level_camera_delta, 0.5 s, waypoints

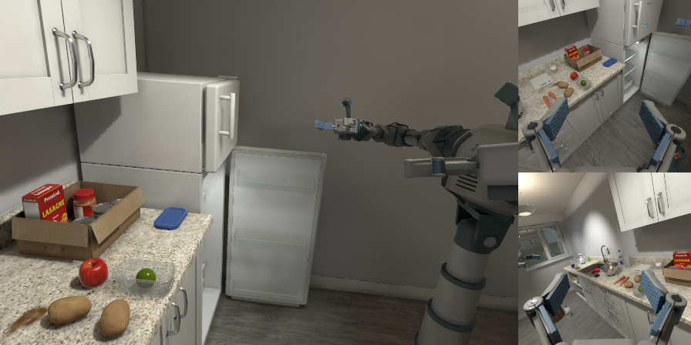R 245 169 1057, -70 -20 -68, -71 24 66, 96. L 263 139 478, -64 32 70, 76 15 63, 96. Base. Camera 1532, 2 32 95, 100 -6 0

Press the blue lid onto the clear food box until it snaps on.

R475651568498553462500 L500500500500500500500
